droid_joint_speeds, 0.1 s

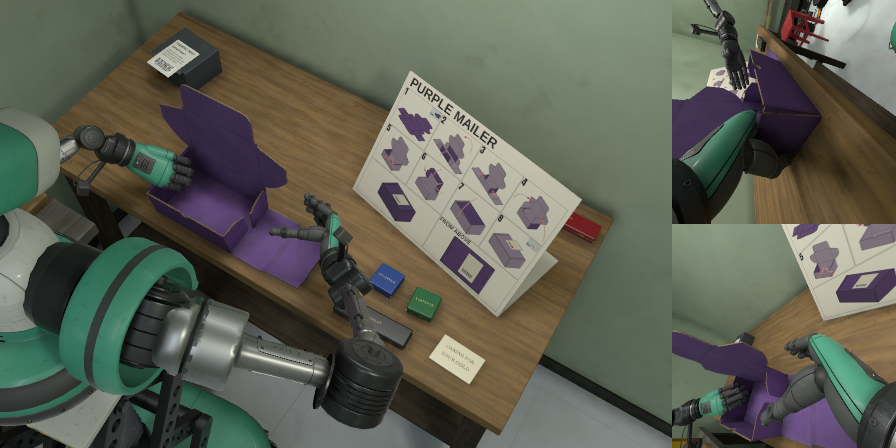R joints 35 71 -77 96 30 25 123, 444 -201 915, 11 98 -17, 96 -15 -24, 96, tips 15 -12 123, 21 106 124, 4 106 125, -13 107 122, -28 104 102. L joints 14 28 -27 91 69 -54 -101, 479 100 823, 55 -14 -82, 18 98 -4, 4, tips 14 -39 123, 21 -57 124, 4 -58 124, -13 -58 121, -27 -58 110. Torso joints 347. Base. Camera -241 -602 2103, 50 22 -84, 41 -91 0

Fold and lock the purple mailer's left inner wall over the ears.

[-0.04, -0.15, 0.15, 0.11, -0.02, -0.38, -0.43, 0.00, 0.000, 0.000, 0.000, 0.000, 0.000, 0.000, 0.000, 0.000, 0.000, 0.000, 0.000, 0.000, 0.000, 0.000, 0.000, 0.00, 0.00, 0.00, 0.00, 0.00, 0.00, 0.00, 1.00, 0.000, 0.000, 0.000, 0.000, 0.000, 0.000, 0.000, 0.000, 0.000, 0.000, 0.000, 0.000, 0.000, 0.000, 0.000, 0.000, 0.000, 0.000, 0.00]
